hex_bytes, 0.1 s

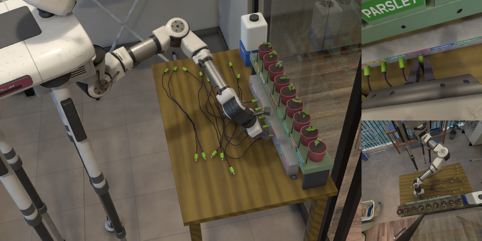R 209 1296 1138, 56 82 9, 16 0 -99, 12. Base. Camera 1335, -7 72 69, 100 10 0

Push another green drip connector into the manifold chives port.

81F7FC812800800800FFF800800800
